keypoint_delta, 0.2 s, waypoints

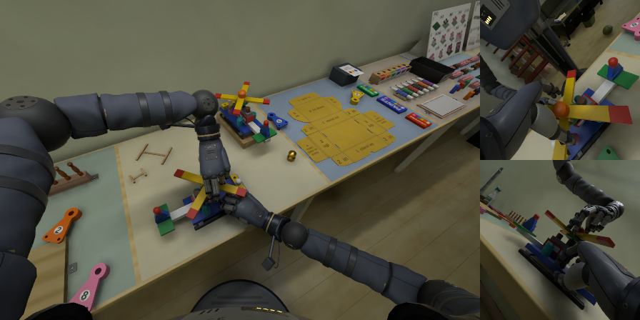R -44 596 271, -66 65 39, -56 -76 33, 11, tips 16 41 123, 24 66 126, 7 68 125, -10 40 63, -21 39 56. L -84 489 306, 0 100 0, -21 0 98, 91, tips 14 7 124, 24 -100 125, 6 -99 125, -10 -41 66, -22 -39 60. Base. Head 0 52. Camera 624, 0 78 63, 100 0 0

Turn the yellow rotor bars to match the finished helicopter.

R495519504504503498515522492t500500499i499491498m499489499r500500500l500500500 L498488504499501502502499494t501500500i500500500m500500500l500500500 B500500500 E500499
